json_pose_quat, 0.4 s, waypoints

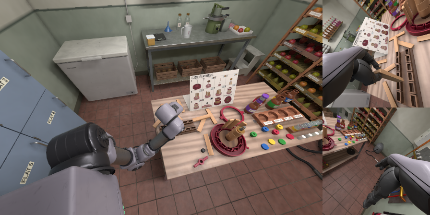R 423 -451 501, 0 0 -100, 100 0 0, 96, tips 15 -12 123, 26 105 124, 5 106 125, -16 106 122, -40 102 103. L 409 350 219, -1 23 -97, -93 -36 -7, 0, tips 14 -35 124, 21 -56 125, 5 -45 64, -12 -42 56, -28 -39 51. Base. Head 65 54. Camera 190 66 789, 24 53 -81, 91 -42 0
{"right": {"position": [0.423, -0.451, 0.501], "rotation": [0.000, 0.707, 0.707, 0.000], "gripper": 0.096, "thumb": [0.015, -0.012, 0.123], "index": [0.026, 0.105, 0.124], "middle": [0.005, 0.106, 0.125], "ring": [-0.016, 0.106, 0.122], "little": [-0.040, 0.102, 0.103]}, "left": {"position": [0.409, 0.350, 0.219], "rotation": [0.092, -0.821, 0.559, 0.070], "gripper": 0.000, "thumb": [0.014, -0.035, 0.124], "index": [0.021, -0.056, 0.125], "middle": [0.005, -0.045, 0.064], "ring": [-0.012, -0.042, 0.056], "little": [-0.028, -0.039, 0.051]}, "base": [0.000, 0.000, 0.000], "head": [1.142, 0.946]}

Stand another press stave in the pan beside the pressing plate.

{"left": {"position": [0.543, 0.277, 0.215], "rotation": [0.104, -0.662, 0.741, 0.042], "thumb": [0.016, -0.044, 0.122], "index": [0.020, -0.047, 0.122], "little": [-0.027, -0.039, 0.052]}}
